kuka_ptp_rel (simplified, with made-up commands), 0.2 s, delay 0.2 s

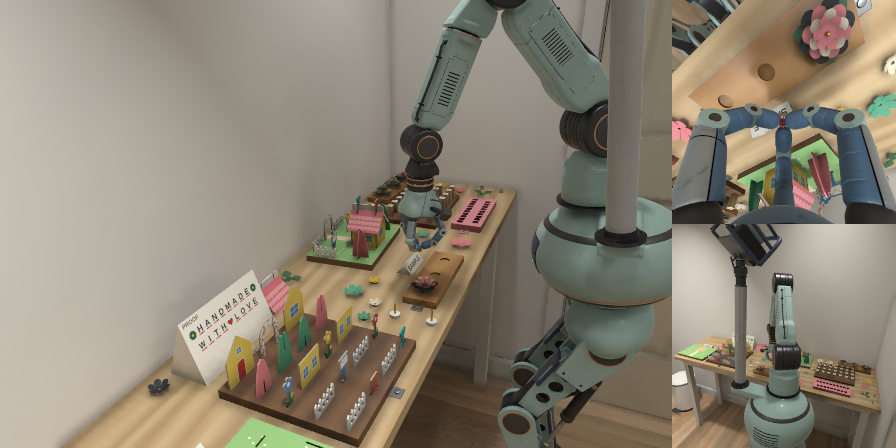R joints -32 26 127 -11 22 15, 314 206 79, 1 0 -100, 90 44 1, 8, tips 0 -14 133, 10 5 133, -10 5 132. Torso joints 291. Base. Camera -26 1256 616, 43 -81 -39, -89 -45 -5

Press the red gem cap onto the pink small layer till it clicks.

PTP_REL {A1 -2.76, A2 0.99, A3 -1.50, A4 -0.33, A5 0.83, A6 1.67}
GRIP(0.0)
